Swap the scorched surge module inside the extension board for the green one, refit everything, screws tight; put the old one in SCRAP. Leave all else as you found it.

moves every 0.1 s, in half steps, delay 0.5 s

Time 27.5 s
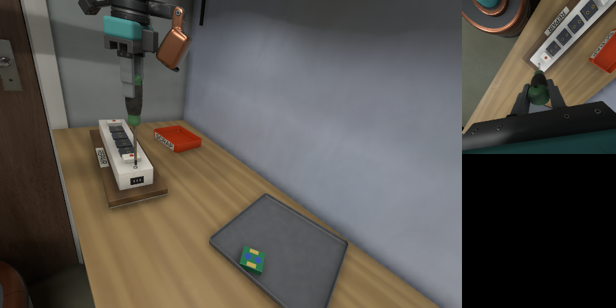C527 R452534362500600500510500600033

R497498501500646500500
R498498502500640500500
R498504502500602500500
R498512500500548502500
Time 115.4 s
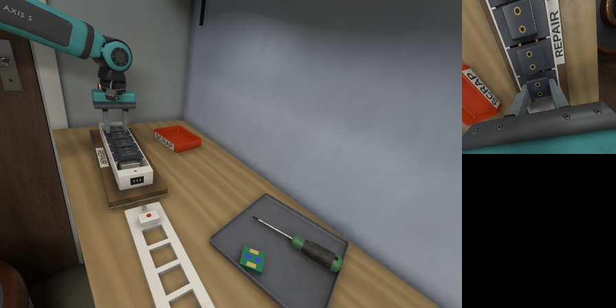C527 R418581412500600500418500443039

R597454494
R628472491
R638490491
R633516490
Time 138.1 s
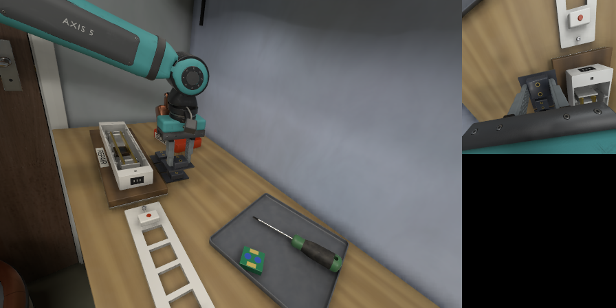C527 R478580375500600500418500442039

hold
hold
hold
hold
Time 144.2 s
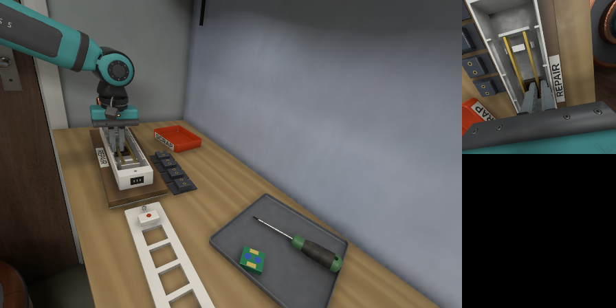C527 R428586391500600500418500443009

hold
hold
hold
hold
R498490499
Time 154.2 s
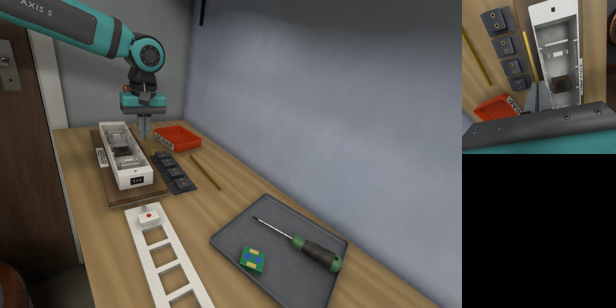C527 R448574394500600500418500443003

R605542493
R581562493
R551574494
R527578497
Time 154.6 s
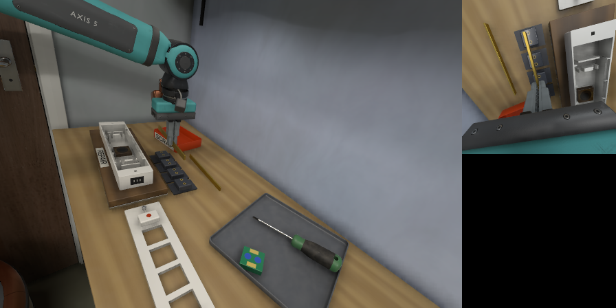C527 R469574393500600500418500443003

R510570500
R503560499
R498546499
R498534499
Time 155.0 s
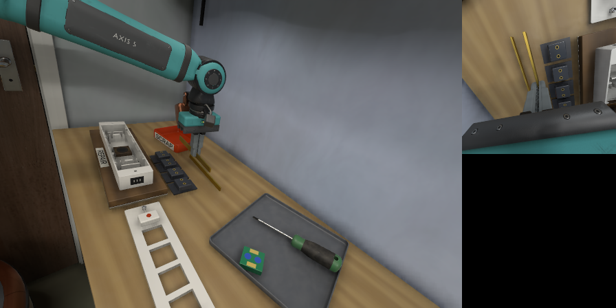C527 R486581392500600500418500443003

R498522499
R498514499
hold
hold
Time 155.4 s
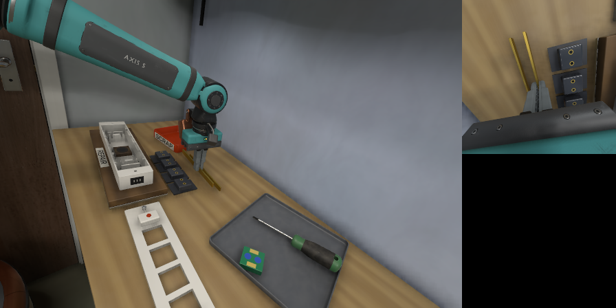C527 R489593392500600500418500443003

hold
hold
R499498497500500500510
R499498497500500500506
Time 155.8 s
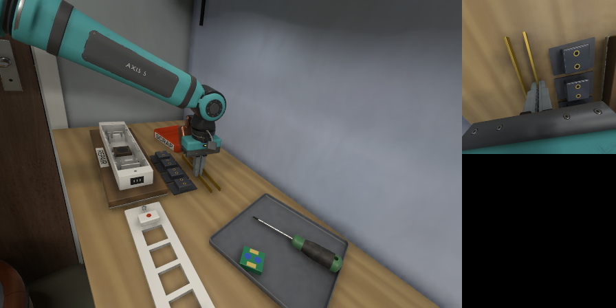C527 R489598392500600500418500443003

hold
hold
hold
hold
R498486499
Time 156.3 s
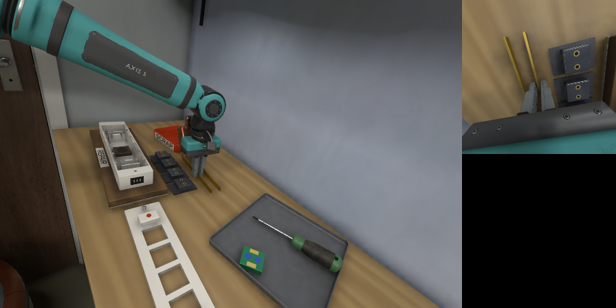C527 R489598392500600500418500443013

R498472499
R498456499
R498450499
R500460500
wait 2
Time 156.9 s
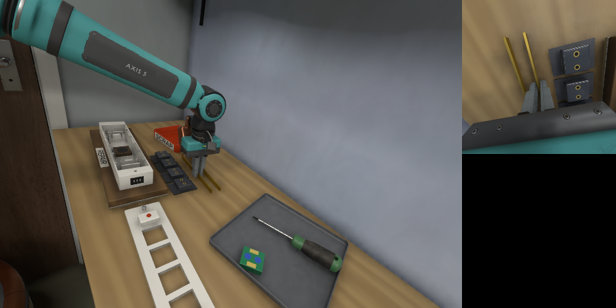C527 R489598392500600500418500443008

hold
hold
R498480499500500500540
R496460499500502500540
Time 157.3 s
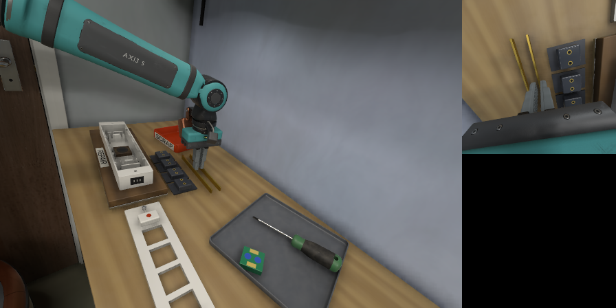C527 R489590392500600500418500443008

R486428500502508501540
R468408500503520502524
R441406501506540502500
R414420505510562504500
R394450505511576504500
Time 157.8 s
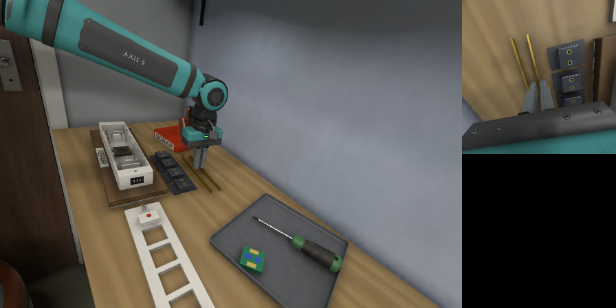C527 R489590392500600500418500443014

R385474508514584504500
R382490507514586502500
R383496506514586501500
R385496507514586499500
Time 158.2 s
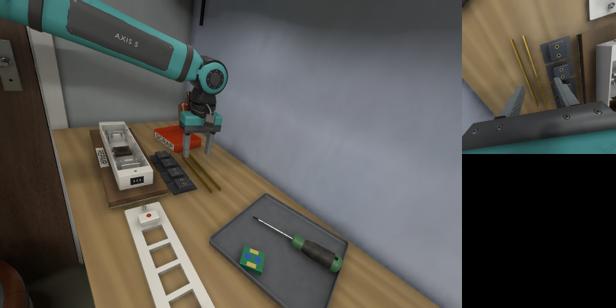C527 R485577392499600501413500451060

R386498505514586497500
R387498504513586496500
R388498503513586494500
R392502503512582492500
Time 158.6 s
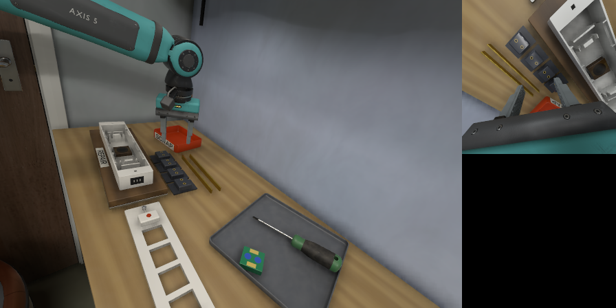C527 R468571394500600508400500494060

R399506503509576492500
R422516500508560494500
R446520499504542496500
R472518499504522498500
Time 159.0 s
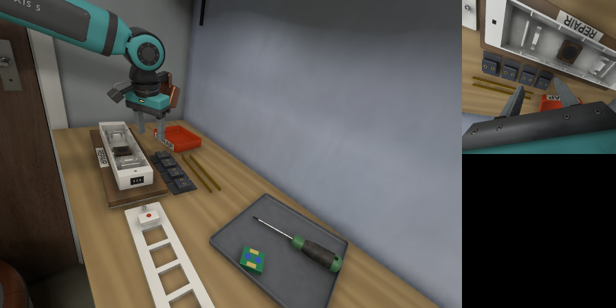C527 R449571395507599514409500541060

hold
hold
hold
R498498499500500500500
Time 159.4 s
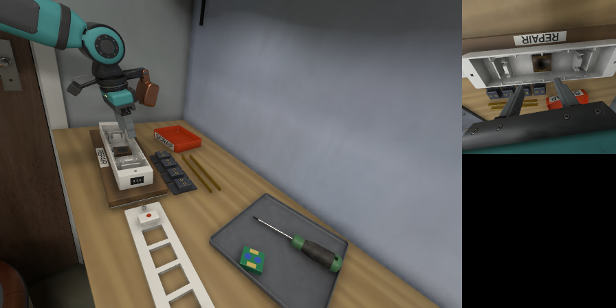C527 R432572395518597514435501576060

hold
hold
hold
hold
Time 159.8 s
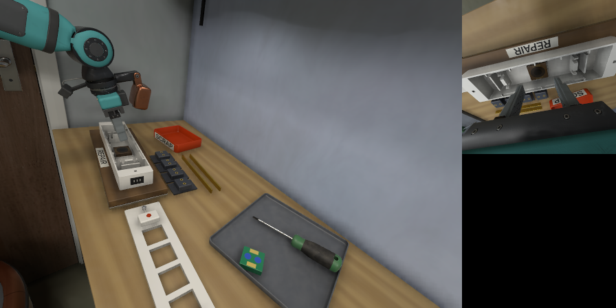C527 R429575395520597514443500582060

hold
R498516499
R500534500
R500550500
R498550499
R500546497
R498538496
R500530497
R498522499
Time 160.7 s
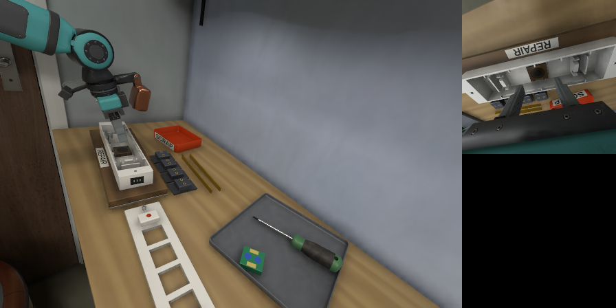C527 R429576396520597514443500582060

hold
R498504499
hold
hold
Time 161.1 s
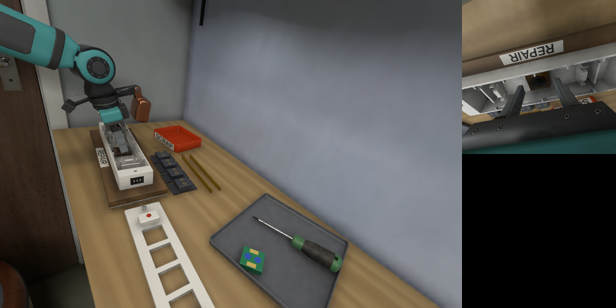C527 R429585396520597514443500582060

hold
R498498499500500500460
R498498499500500500460
R498498499500500500460
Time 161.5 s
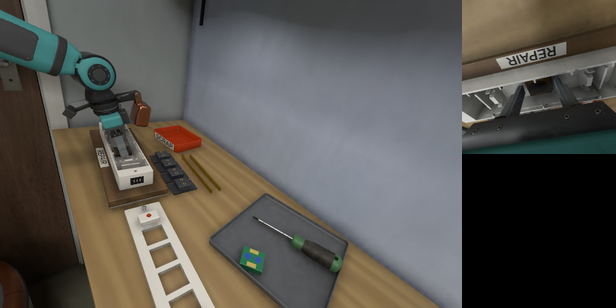C527 R429588396520597514443500582060

R498498499500500500490
R498498499500500500490
R498498499500500500490
hold
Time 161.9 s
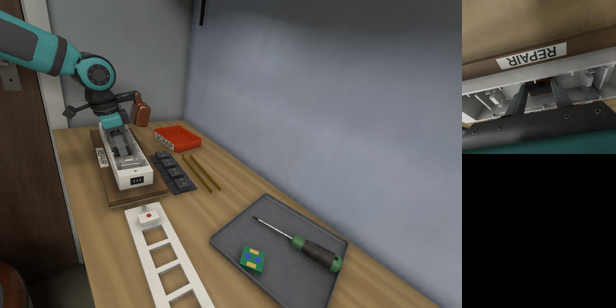C527 R429588396520597514443500582046

hold
hold
R498496499
R498494499
R498490499
R498488499
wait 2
R498482499
R498476499
R498464499
R498450499
R498440496
R502438501
R514440525
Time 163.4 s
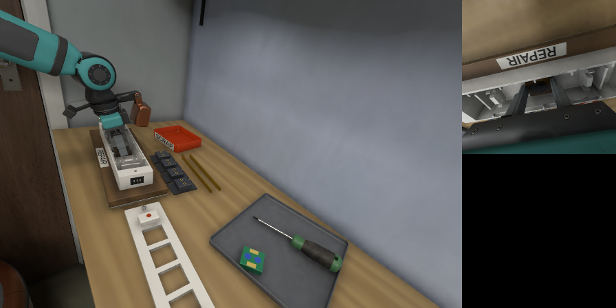C527 R429588396519597513443500582045

R531448553
R549466583
R561480601
R567490610
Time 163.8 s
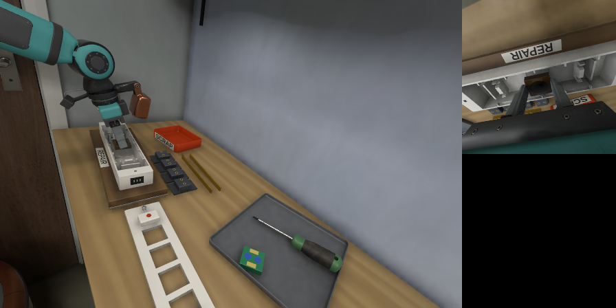C527 R429581396520597514443500582045

R567496613
R569496614
R569498614
R570500613
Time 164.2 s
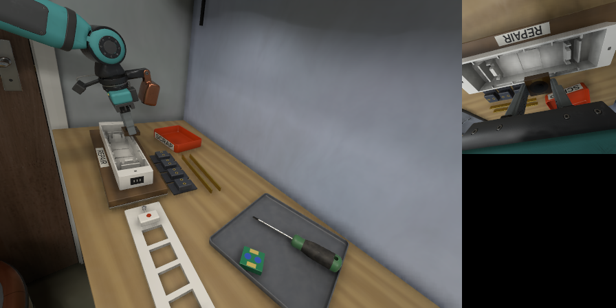C527 R434573404520597514443500582045

R567506610
R561518601
R551532587
R536540560
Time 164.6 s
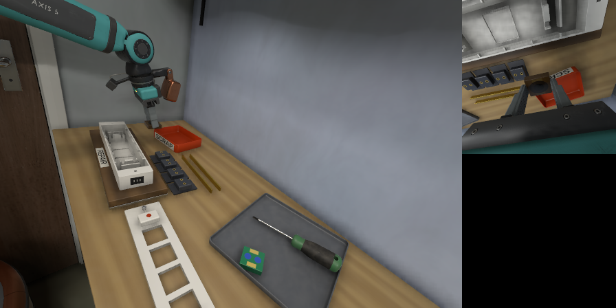C527 R446572423520597513443500582045

R520540531
R508526510
hold
hold
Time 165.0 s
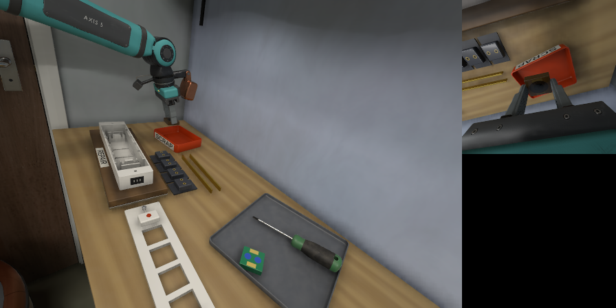C527 R457574441520597513443500582045

R500498497
hold
hold
hold
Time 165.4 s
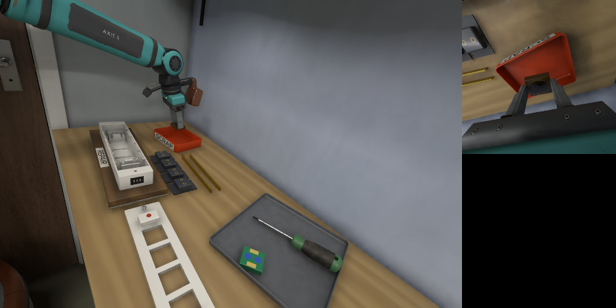C527 R460580447520597514443500582045

hold
R500496497
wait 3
R500496497
hold
hold
R498518496
R498540496
R498556496
R500556497
R500550497
R500542497
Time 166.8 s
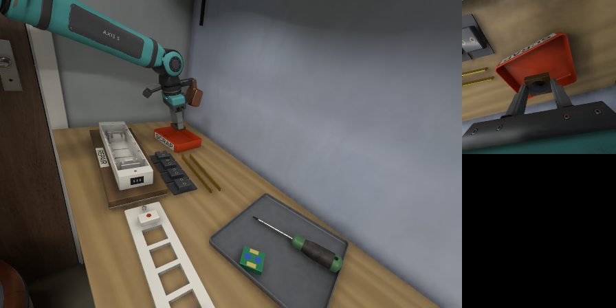C527 R460581447520597514443500582045

R498534499
R498524499
hold
R500504497
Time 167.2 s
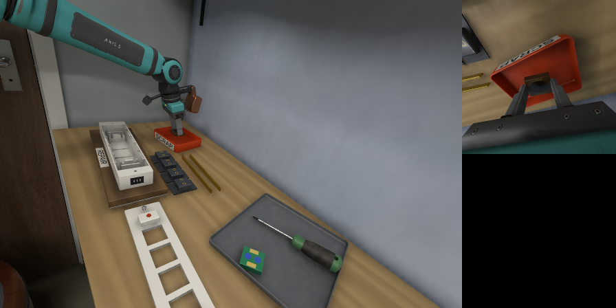C527 R460588447520597514443500582045

hold
hold
R500498497500500500514
hold
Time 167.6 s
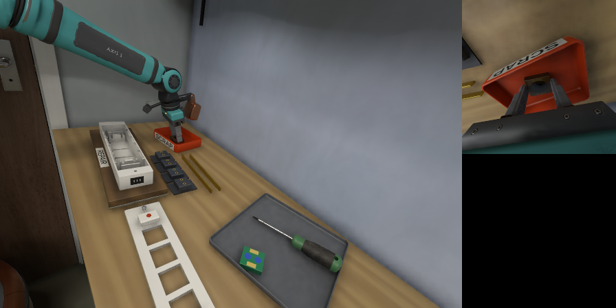C527 R460595447520597514443500582045

hold
hold
hold
hold
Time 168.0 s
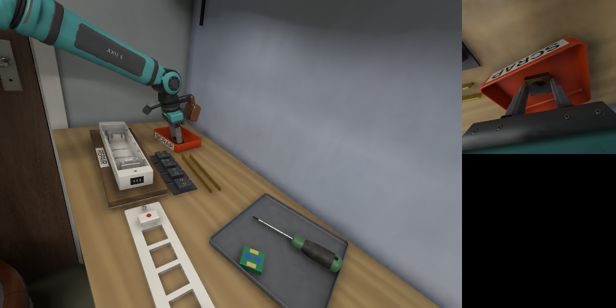C527 R460596447520597514443500582045

R498492499
R498486499
R498476499
R500464497
R500450497
R501436496
R506420485
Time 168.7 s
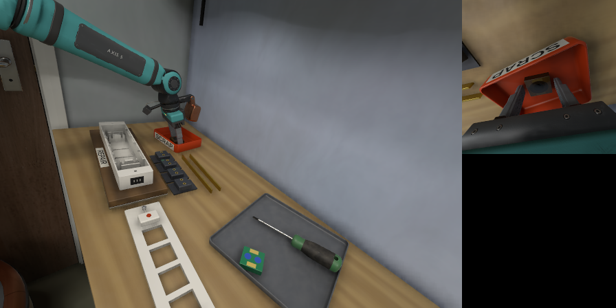C527 R460596447520597514443500582059

R515410469500496500500
R532418437500490500500
R547438406500486500500
R560464383500482500500
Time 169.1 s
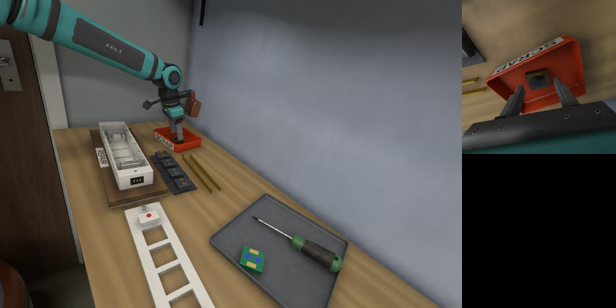C527 R460590447520597514443500582059

R567482372500482500500
R568492370500480500500
R567496368500480500500
R566496369500480500500
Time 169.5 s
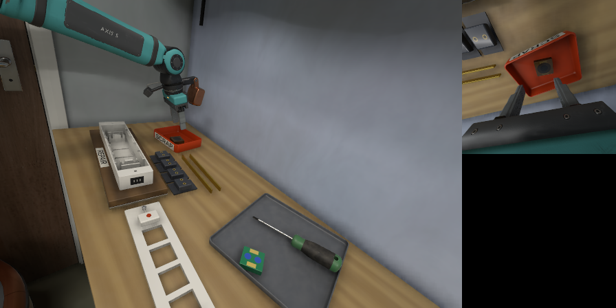C527 R463577441519597514440500580059

R568496368499480499500
R567498369499480499500
R568498368499480499500
R568498368500480500500
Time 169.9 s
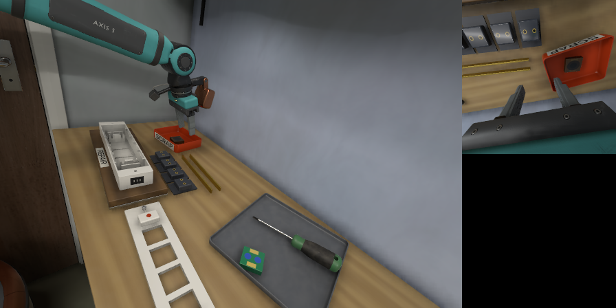C527 R474574421517597517432500573059

R567496368500482500500
R567498369500482500500
R568498370499482498500
R567498370499480498500
